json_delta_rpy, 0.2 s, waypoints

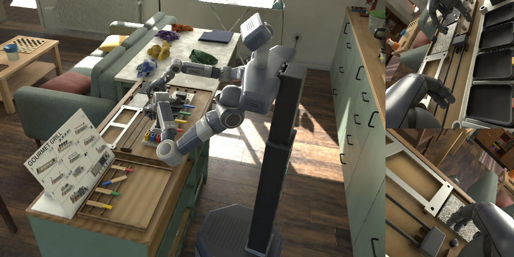R 659 -196 101, -1 1 -100, 97 25 -1, 76, tips 15 1 125, 23 92 126, 6 92 125, -10 40 66, -21 39 59. L 532 51 116, 5 1 -100, -75 66 -3, 52, tips 15 -13 124, 23 -80 125, 6 -80 125, -10 -40 66, -21 -39 60. Base. Camera -255 1375 1154, 32 -75 -58, -91 -41 3

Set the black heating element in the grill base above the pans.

{"right": {"position": {"x": 23.6, "y": 8.2, "z": -24.2}, "rotation": {"roll": -0.5, "pitch": -0.9, "yaw": -4.4}, "thumb": {"thumb_x": -0.2, "thumb_y": 0.3, "thumb_z": 0.0}, "index": {"index_x": 0.0, "index_y": 0.2, "index_z": 0.0}, "middle": {"middle_x": 0.0, "middle_y": 0.2, "middle_z": 0.0}, "ring": {"ring_x": 0.0, "ring_y": 0.0, "ring_z": 0.2}, "little": {"little_x": 0.3, "little_y": 0.0, "little_z": 0.0}}, "left": {"position": {"x": 31.1, "y": 28.3, "z": -3.7}, "rotation": {"roll": -0.7, "pitch": 0.2, "yaw": 16.6}, "grip": 0.54, "thumb": {"thumb_x": 0.2, "thumb_y": -0.4, "thumb_z": 0.0}, "index": {"index_x": -0.1, "index_y": -0.7, "index_z": 0.0}, "middle": {"middle_x": 0.0, "middle_y": -0.2, "middle_z": 0.0}, "ring": {"ring_x": -0.1, "ring_y": -0.1, "ring_z": -0.8}, "little": {"little_x": -0.1, "little_y": 0.0, "little_z": -0.2}}, "base": {"forward": 0.0, "left": 0.1, "turn_left": 0.0}}
